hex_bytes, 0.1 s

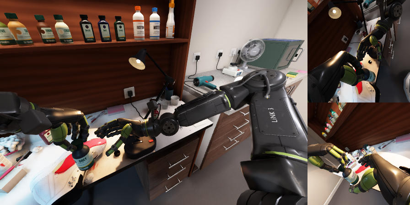R -164 315 257, -74 28 -61, -64 0 77, 84, tips 15 -2 124, 21 97 125, 4 97 125, -12 97 122, -28 97 106. L -215 272 220, 0 100 0, -27 0 -96, 19, tips 15 -28 124, 21 -61 125, 4 -65 126, -12 -57 122, -28 -59 109. Camera 528, 0 54 84, 100 0 0

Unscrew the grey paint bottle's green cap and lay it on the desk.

80781987181D80B8623CB8008008008008008008008008008008008008008008008037FC802800800800F42800800800800800800800800800800800800800800800
